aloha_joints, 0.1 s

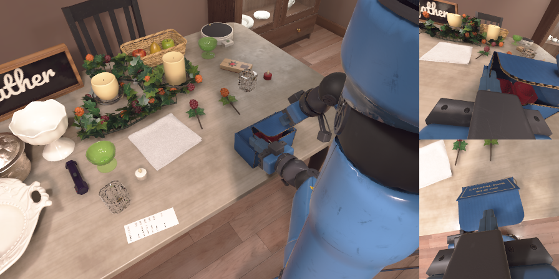R joints -35 0 118 -13 -89 22, 471 2 191, 52 10 -85, 18 -98 0, 0. L joints -41 -11 87 -89 -51 101, 494 83 112, 97 19 -17, 19 -98 1, 2. Torso joints 720. Base. Camera -10 425 787, 62 -24 -74, -39 -92 -3
[-0.721, -0.199, 1.527, -1.547, -0.895, 1.757, 0.02, -0.619, 0.007, 2.059, -0.226, -1.547, 0.384, 0.00, 0.720, 0.000, 0.000, 0.000]

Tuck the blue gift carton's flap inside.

[-0.719, -0.200, 1.537, -1.526, -0.892, 1.740, 0.17, -0.627, -0.034, 2.026, -0.236, -1.469, 0.411, 0.00, 0.720, 0.000, 0.000, 0.000]
